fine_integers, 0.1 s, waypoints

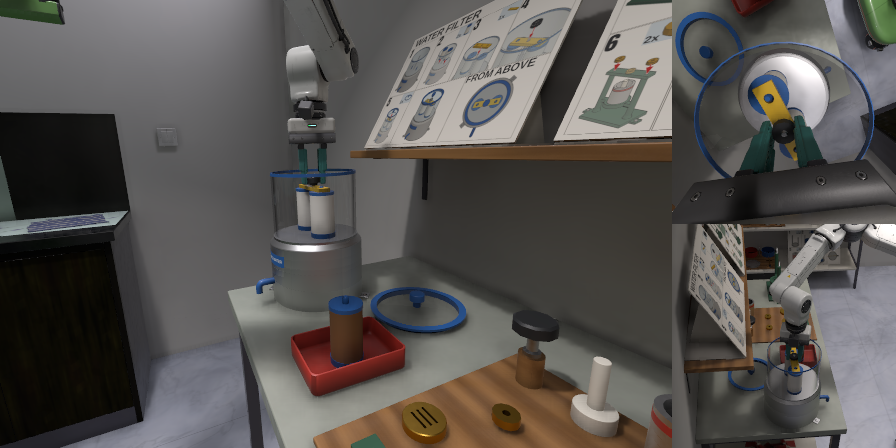R 863 4 265, 0 0 -100, -92 39 0, 28. Camera 522 -630 321, 52 83 -22, 84 -53 -3
86294,399,26466,17359,-26168,22,2814

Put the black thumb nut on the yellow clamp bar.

86314,449,26512,16742,-26570,7,3714
